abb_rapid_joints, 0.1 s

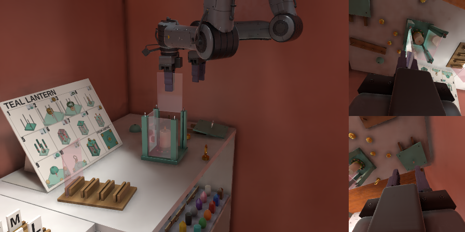R joints -24 -7 14 118 -15 -93 8, 280 -290 245, 0 0 -100, -16 -99 0, 40. L joints -1 -3 -39 95 -27 -97 -109, 305 -45 250, -1 0 -100, -9 100 0, 8. Torso joints 786. Base. Camera -208 1074 522, 39 -87 -30, -91 -40 0
T_ROB_R: MoveAbsJ [-24.2,-7.1,14.0,117.7,-14.7,-92.8,8.1], vmax, fine, tool0;
T_ROB_R: g_MoveTo 40.2;
T_ROB_L: MoveAbsJ [-1.5,-3.4,-39.4,95.0,-27.0,-97.2,-108.6], vmax, fine, tool0;
T_ROB_L: g_MoveTo 7.8;
Set_torso [785.9];
Set_base [0.0,0.0,0.0];

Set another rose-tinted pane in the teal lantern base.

T_ROB_L: MoveAbsJ [-0.3,-2.3,-40.7,91.6,-26.7,-93.6,-107.4], vmax, fine, tool0;
T_ROB_L: g_MoveTo 0.0;
Set_base [0.1,0.1,0.0];
